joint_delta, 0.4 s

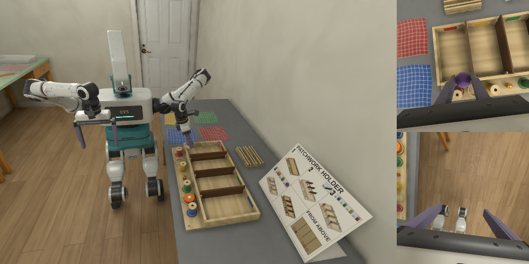R joints 134 22 -105 84 -50 98 -121, 430 -95 225, 0 0 -100, 0 -100 0, 128. L joints -11 131 22 127 115 -85 134, 329 361 104, 0 30 -95, 100 -3 -1, 45. Torso joints 216. Base. Camera 1269 114 803, -81 25 -53, 25 97 7

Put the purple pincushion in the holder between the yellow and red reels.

R500500501499501501499500 L323555654457492518594495 T499 B500500500
